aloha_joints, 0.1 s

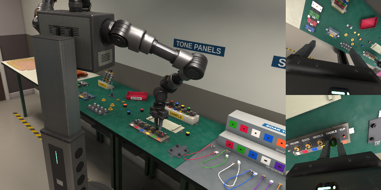R joints 43 67 -99 118 -46 -38 147, 246 -399 67, 0 0 -100, -34 -94 0, 22. L joints 131 35 -133 83 -78 35 130, 564 386 521, 0 0 -100, 0 -100 0, 110. Torso joints 931. Base. Camera -902 -885 778, 82 43 -38, 47 -88 3
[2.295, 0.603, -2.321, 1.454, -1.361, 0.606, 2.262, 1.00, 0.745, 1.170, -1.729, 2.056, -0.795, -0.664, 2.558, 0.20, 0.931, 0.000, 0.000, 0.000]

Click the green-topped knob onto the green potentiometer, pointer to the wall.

[2.295, 0.603, -2.321, 1.454, -1.361, 0.606, 2.262, 1.00, 0.725, 1.156, -1.730, 2.022, -0.762, -0.659, 2.529, 0.00, 0.931, 0.000, 0.000, 0.000]
